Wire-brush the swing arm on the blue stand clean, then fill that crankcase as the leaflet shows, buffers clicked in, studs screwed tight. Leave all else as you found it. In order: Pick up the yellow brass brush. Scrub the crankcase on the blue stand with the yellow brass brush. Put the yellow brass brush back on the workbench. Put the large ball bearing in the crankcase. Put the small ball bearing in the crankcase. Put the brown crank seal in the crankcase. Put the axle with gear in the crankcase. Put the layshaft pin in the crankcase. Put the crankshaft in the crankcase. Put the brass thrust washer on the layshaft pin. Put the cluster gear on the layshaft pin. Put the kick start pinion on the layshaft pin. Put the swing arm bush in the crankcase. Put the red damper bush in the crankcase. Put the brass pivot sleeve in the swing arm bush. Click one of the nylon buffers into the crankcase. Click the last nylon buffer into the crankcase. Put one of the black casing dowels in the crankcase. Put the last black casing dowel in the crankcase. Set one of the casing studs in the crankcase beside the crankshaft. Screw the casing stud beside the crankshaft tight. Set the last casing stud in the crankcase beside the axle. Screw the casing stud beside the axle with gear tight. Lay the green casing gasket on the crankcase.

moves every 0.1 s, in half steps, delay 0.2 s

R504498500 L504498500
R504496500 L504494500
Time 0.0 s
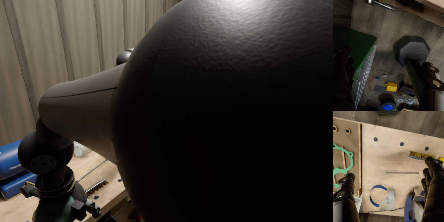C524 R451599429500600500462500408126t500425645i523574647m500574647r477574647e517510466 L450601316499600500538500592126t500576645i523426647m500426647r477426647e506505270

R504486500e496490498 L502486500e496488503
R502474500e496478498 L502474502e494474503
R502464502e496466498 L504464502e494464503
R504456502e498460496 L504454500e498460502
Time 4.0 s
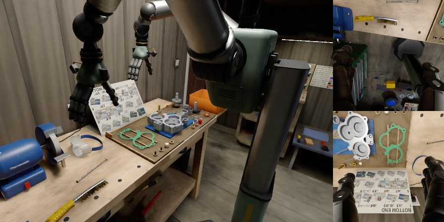C524 R466554506500600500445500416126t500425645i523574647m500574647r477574647e536465526 L443556395499600501555500584126t500576645i523426647m500426647r477426647e491460335

B514470483
B509480489
B504492495
hold
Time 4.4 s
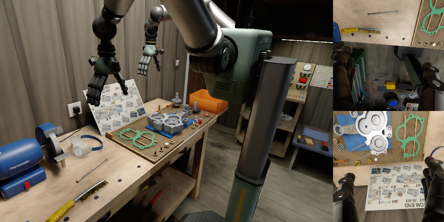C524 R474554532500600499440499420126t500425645i523574647m500574647r477574647e546465548 L445556423499600500560501580126t500576645i523426647m500426647r477426647e488460361

hold
hold
hold
hold
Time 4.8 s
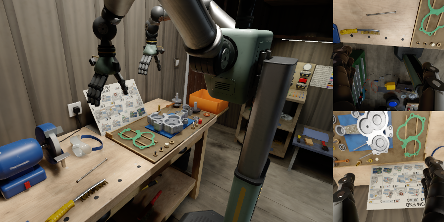C524 R474554530500600500440500420126t500425645i523574647m500574647r477574647e547465550 L444557422499600501560500580126t500576645i523426647m500426647r477426647e487460364

hold
hold
hold
hold
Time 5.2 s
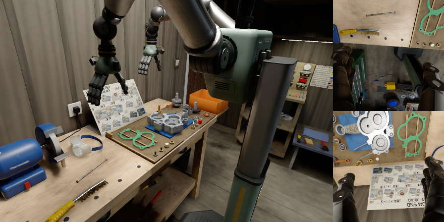C524 R474554533500600499440499420126t500425645i523574647m500574647r477574647e547465551 L444556424499600500560500580126t500576645i523426647m500426647r477426647e487460364

hold
hold
L504498502500496500500
L502498498502492500500
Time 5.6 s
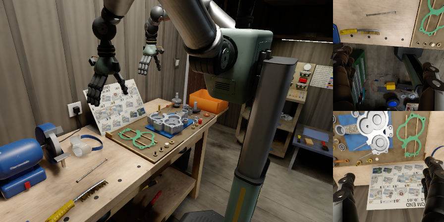C524 R474554531500600500440500420126t500425645i523574647m500574647r477574647e547465550 L444556423500600501560500580126t500576645i523426647m500426647r477426647e487460364

L499500492504490500500
R504498498 L498502486506486501500
L496502481508480499500
L496504481510476497500
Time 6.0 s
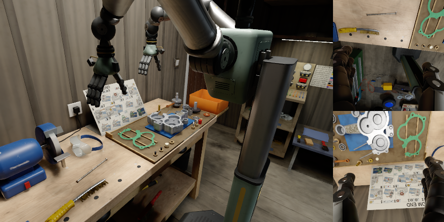C524 R474554532500600500440500420126t500425645i523574647m500574647r477574647e547465551 L443557421499600503554498584126t500576645i523426647m500426647r477426647e488462361

L496508483510474497500
L496512483510472497500
L496514485511468495500
L496518485513466492500
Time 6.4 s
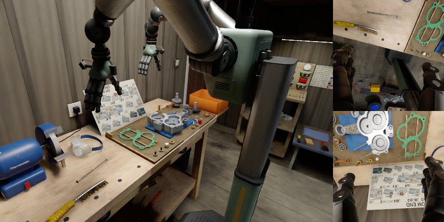C524 R474554532500600500440500420126t500425645i523574647m500574647r477574647e547465551 L442559418500599511539490592126t500576645i523426647m500426647r477426647e489467355

L497522488515466492500
L501528492515464490500e498556468
L502532500514464488500e491564471
L501536506514464484500e487568476
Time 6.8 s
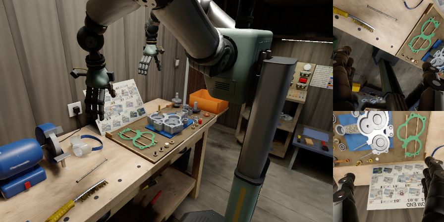C524 R474554532500600500440500420126t500425645i523574647m500574647r477574647e547465551 L440563415502598522513478597126t500576645i523426647m500426647r477426647e491476348

L504540515514466482500e484572480
L507542525515466480500e480574485
L508542533513470479500e475574493
L509544541511472479500e470576500
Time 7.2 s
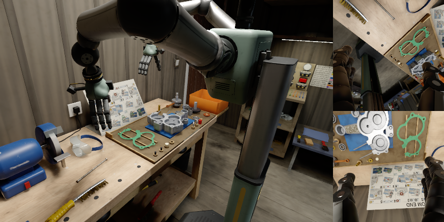C524 R474554532500600500440500420126t500425645i523574647m500574647r477574647e547465551 L440572417508594534484468593126t500576645i523426647m500426647r477426647e489490342

L512542550509474477500e465574508
L513538558507476477500e460568517
L514538564505478476500e456562527
L516534566501482478500
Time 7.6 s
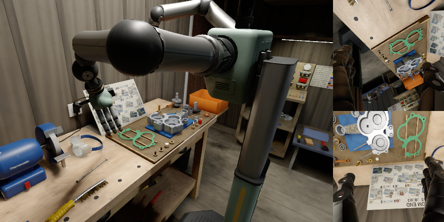C524 R474554532500600500440500420126t500425645i523574647m500574647r477574647e547465551 L442581427516589544459466584126t500576645i523426647m500426647r477426647e484505342

L516528568499484478500
L516524570494486479500e448540548
L516520566490488483500e447524554
L514514566488490486500e446510560
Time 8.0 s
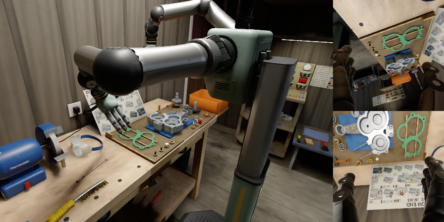C524 R474554532500600500440500420126t500425645i523574647m500574647r477574647e547465551 L445589442525585547442474577126t500576645i523426647m500426647r477426647e474517349

L511512560485490490500e452504561
L508508553483490492500e454492563
L507506545482490496500e461484560
L499502538480490500500e464480562
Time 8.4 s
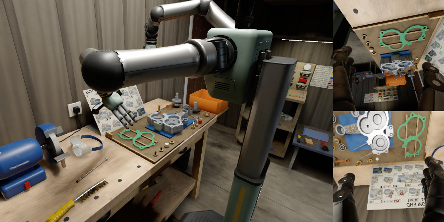C524 R474554532500600500440500420126t500425645i523574647m500574647r477574647e547465551 L447593456530586540434488574126t500576645i523426647m500426647r477426647e463520361

L496500532478490501500e464472564
L489494525477488505500e472462565
L484490518479488508500e477456558
L480490512479488510500e481454556
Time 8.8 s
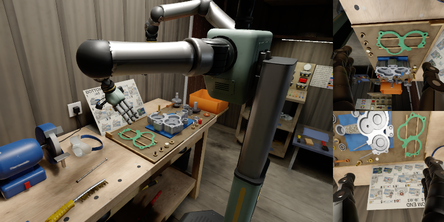C524 R474554532500600500440500420126t500425645i523574647m500574647r477574647e548466551 L446594464528591529428500570126t500576645i523426647m500426647r477426647e455516374

L477488505478488511500e486454553
L473482503480486514500e490454547
L472480499482486514500e493458539
L472480495484486514500e497456538
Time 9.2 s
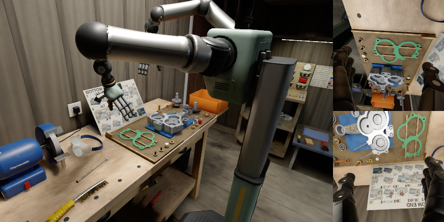C524 R474554532500600500440500420126t500425645i523574647m500574647r477574647e547465551 L439591466518597515421505561126t500576645i523426647m500426647r477426647e451503387

L472478495486488514500e500458534
L475478493488490513500e500466530
L477480491489490511500e501470528
L481482492491490511500e503470525
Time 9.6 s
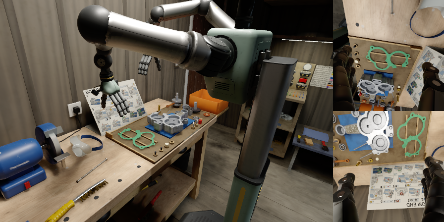C524 R474554532500600500440500420126t500425645i523574647m500574647r477574647e547465551 L433587464509599507416503553126t500576645i523426647m500426647r477426647e451497391

L485484494493492509500e504476521
L491486495495494505500e502484516
L494490497496496503500
L498494500
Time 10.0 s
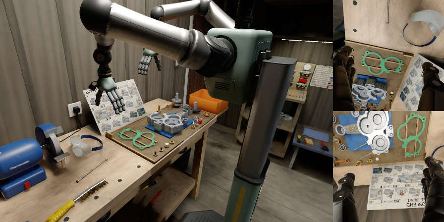C524 R474554532500600500440500420126t500425645i523574647m500574647r477574647e547465551 L428584463502600501412501547126t500576645i523426647m500426647r477426647e452490395

L502498500500500502500
hold
hold
hold
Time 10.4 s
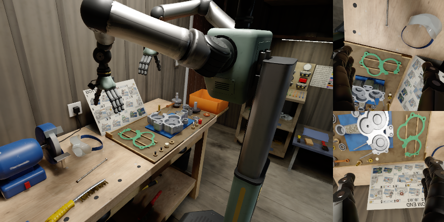C524 R474554532500600500440500420126t500425645i523574647m500574647r477574647e547465551 L427583462500600500411500546126t500576645i523426647m500426647r477426647e452489396

hold
L506496501
L508496501
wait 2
R506500501 L502498498
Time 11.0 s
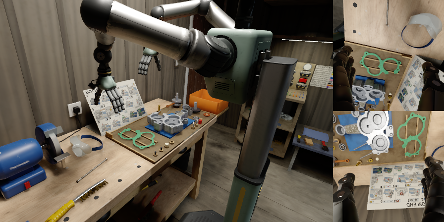C524 R474554532500600500440500420126t500425645i523574647m500574647r477574647e547465551 L428583462500600500411500546126t500576645i523426647m500426647r477426647e452489396

R517504506496500503500t500503500i500496500m500496500r500496500 L502504486t500496500i500504500m500504500r500504500
R532512516491500507500t500507500i500493500m500493500r500493500 L497514471t500493500i500508500m500508500r500508500
R553518529485500510500t500510500i500490500m500490500r500490500 L494526453t500490500i500510500m500510500r500510500
R570526537480500514500t500511500i500490500m500490500r500490500 L492536437t500489500i500510500m500510500r500510500
R584530540476500519500t500509500i500490500m500490500r500490500 L489542424t500490500i500510500m500510500r500510500
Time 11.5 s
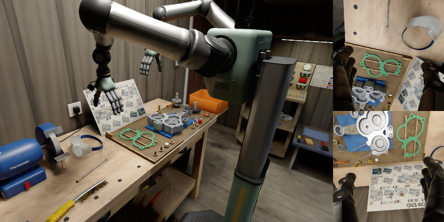C524 R477555533497600497440496420124t500428645i523570647m500570647r477570647e551466556 L427585459500600500411500546124t500572645i523430647m500430647r477430647e452490393

R589534543474500519500t500507500i500489500m500489500r500489500e627552602 L486546416t500492500i500511500m500511500r500511500
R593534546471500521500t500506499i500489499m500489499r500489499e639562587 L485550410t500494500i500511500m500511500r500511500
R591536543471500521500t500506499i500489499m500489499r500489499e643570570 L483550409t500494500i500511500m500511500r500511500e517542444
R593538544471500521500t500507499i500489500m500489500r500489500 L483552407t500494500i500511500m500511500r500511500e518546448
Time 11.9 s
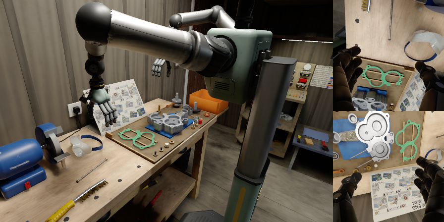C524 R493562542485597480442475423101t500439646i523557647m500557647r477557647e575475579 L424594443500600500411500546100t500561646i523443647m500443647r477443647e454497381

R589534545474500519500t500508499i500489500m500489500r500489500 L483548411t500493499i500511500m500511500r500511500e520550452
R589536545474500519500t500509499i500489500m500489500r500489500 L482548413t500492499i500511500m500511500r500511500
R589536545474500519500t500510500i500488500m500488500r500488500 L483550409t500490500i500512500m500512500r500512500
R578530540476498517500t500510500i500488500m500488500r500488500 L482548413t500490500i500505500m500505500r500505500e520534466
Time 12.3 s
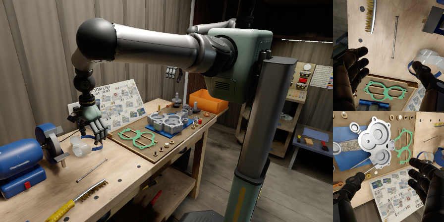C524 R514570553469586459448449431078t500447645i523542646m500542646r477542646e616496591 L419607421500600500411500546078t500553645i523457647m500457647r477457647e460509365

R566528534480500516500t500510500i500488500m500488500r500488500e581562482 L483550409t500490500i500505500m500505500r500505500e524536467
R545520524485500510500t500510500i500488500m500488500r500488500e556544489 L483550411t500490500i500503500m500503500r500503500
R531512514489500505500t500510500i500495500m500495500r500495500 L481550411t500490500
R515506508496500503500t500511500i500495500m500495500r500495500 L481552409t500497499i500503499m500503499r500503499
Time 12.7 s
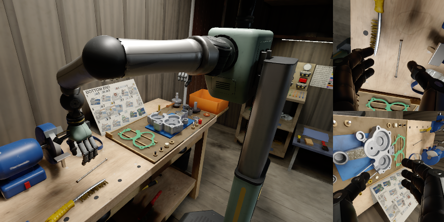C524 R528576560459574447456433440057t500456645i523531647m500531647r477531647e633507589 L415617404500600500411500546062t500544645i523465647m500465647r477465647e464515359

Rt500512500 L483550411t500487497i500508498m500508498r500508498
Rt500512500 L485542422t500498500i500501500m500501500r500501500
Rt500503500i500497500m500497500r500497500 L488536434t500496500i500501500m500501500r500501500e500518502
Rt500512496i500492498m500492498r500492498 L492526451t500501501i500496501m500496501r500496501
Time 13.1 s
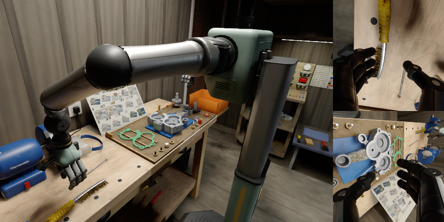C524 R532578562457570443458429444038t500467645i523523646m500523646r477523646e638511587 L411628385500600500411500546049t500536645i523469646m500469646r477469646e467518356

Rt500501500i500499500m500499500r500499500 L496516467
Rt500503500i500499500m500499500r500499500 L498506486m500498500r500498500
R504498500t500510498i500497499m500497499r500497499 Li500499500
Rt500500501i500503501m500503501r500503501
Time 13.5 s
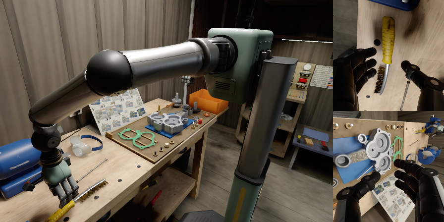C524 R532578562457571443458429443024t500477643i523518646m500518646r477518646e638511587 L408635374500600500411500546047t500533645i523469647m500469647r477469647e467521356

Rt500499501
Ri500504501m500504501r500504501
hold
R504498500
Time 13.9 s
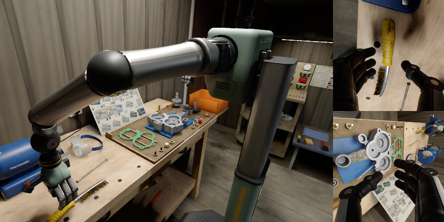C524 R532578562457571443458429443024t500479644i523520646m500520646r477520646e638511587 L408635373500600500411500546048t500534645i523468647m500468646r477468646e467521356

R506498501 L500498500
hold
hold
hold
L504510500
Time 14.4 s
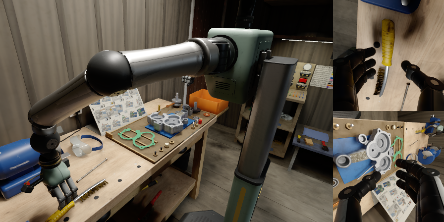C524 R533578563457571443458429443027t500477645i523522647m500522647r477522647e638511587 L408635373500600500411500546048t500534645i523468647m500468646r477468646e467521356

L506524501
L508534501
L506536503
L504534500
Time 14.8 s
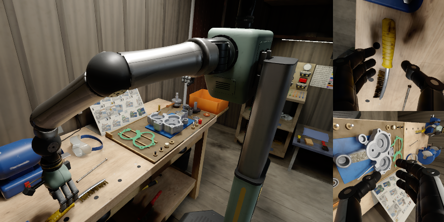C524 R533578563457571443458429443027t500477645i523522647m500522647r477522647e638511587 L408639373500600500411500546048t500534645i523468647m500468646r477468646e466522357

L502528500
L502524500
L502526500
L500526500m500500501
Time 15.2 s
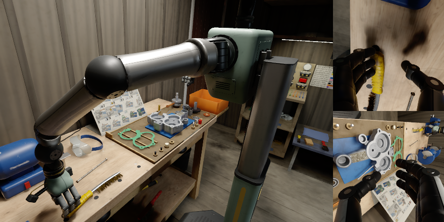C524 R533578563457570443458429443027t500477645i523522647m500522647r477522647e638511587 L409645373501600500411501546048t500534645i523468647m500468645r477467645e464524361

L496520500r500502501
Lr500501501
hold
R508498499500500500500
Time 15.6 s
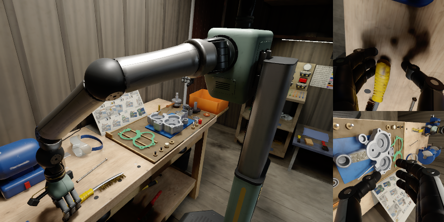C524 R532578563457571443458429443027t500477645i523522647m500522647r477522647e638511587 L408649374501600500411501546048t500534645i523468647m500468646r477468646e463526362

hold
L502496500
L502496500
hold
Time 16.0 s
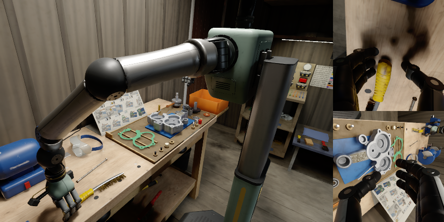C524 R533578562457571443458429443027t500477645i523522647m500522647r477522647e638511587 L409649373500600500411500546048t500534645i523468647m500468646r477468647e463525361

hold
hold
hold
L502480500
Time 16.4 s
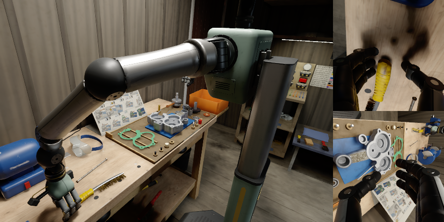C524 R533578562458571443458429443027t500477645i523522647m500522647r477522647e638511587 L409649373500600500411500546048t500534645i523468647m500468646r477468647e463525361

L504464502
L511450511500504500500
L521446523500508500500
L539462545500512500500
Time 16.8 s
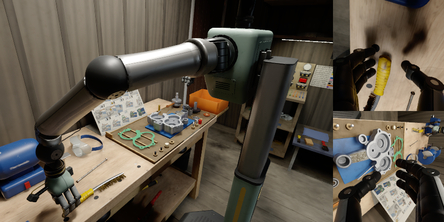C524 R533578562458571443458429443027t500477645i523522647m500522647r477522647e638511587 L409644374500600500412500547048t500534645i523468647m500468646r477468647e465524359

L549486560500516498500
L546500556500516498500
L535506543500514500500
L523518525500508500500
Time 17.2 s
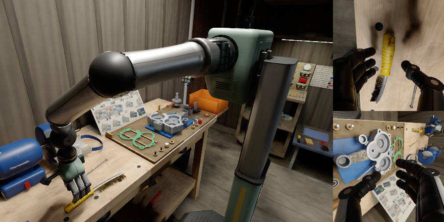C524 R533578562458571443458429443027t500477645i523522647m500522647r477522647e638511587 L417637384500600500417500555048t500534645i523468647m500468646r477468647e469521354

R502498498 L513526512
L506532503
L504530500
L502528500
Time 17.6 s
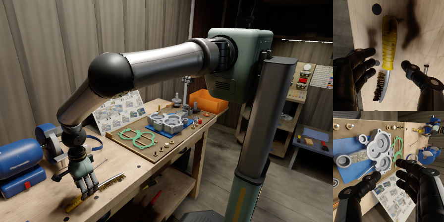C524 R533578563458571443458429443027t500477645i523522647m500522647r477522647e638511587 L421642389500600499419500559048t500534645i523468647m500468646r477468647e468522355

L502524500
L502514498
hold
hold
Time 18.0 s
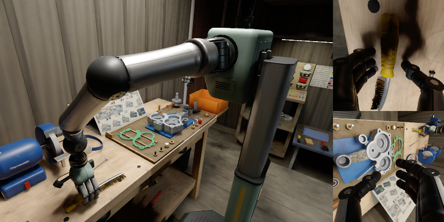C524 R533578563458571443458429443027t500477645i523522647m500522647r477522647e638511587 L421648389500600500419500559048t500534645i523468647m500468646r477468647e466524358

hold
L502498500
hold
L500500502
L500502500
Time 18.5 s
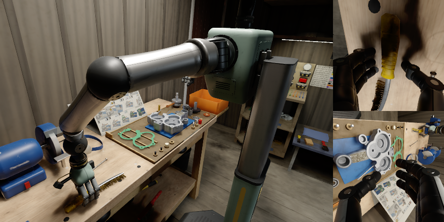C524 R533578562458571443458429443027t500477645i523522647m500522647r477522647e638511587 L421648389500600500419500559048t500534645i523468647m500468646r477468647e465524358

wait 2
L502498500
Lt500499500i500501500m500501500r500502499
Lt500496500i500505500m500504500r500505499
Lt500495500m500505500r500506500
Lt500495500i500505500
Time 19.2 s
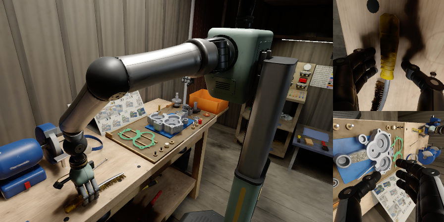C524 R533578562458571443458429443027t500477645i523522647m500522647r477522647e638511587 L421649389500600500419500559048t500533645i523468647m500468646r477468647e465524359

Lt500495500i500505500m500505500r500504500
Lt500495500i500505500m500505500r500505500
Lt500495500i500505500r500505500
Lt500495500i500505500m500505500r500505500
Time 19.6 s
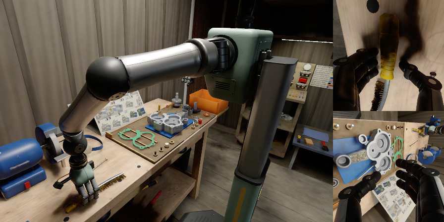C524 R533578563458571443458429443027t500477645i523522647m500522647r477522647e638511587 L421649389500600500419500559038t500529645i523473647m500473646r477474647e465524359

Lt500495500i500505500m500504500r500505500
Lt500495500i500505500m500504500r500505500
Lt500501500i500505500m500505500r500501500
Lt500501500i500500499
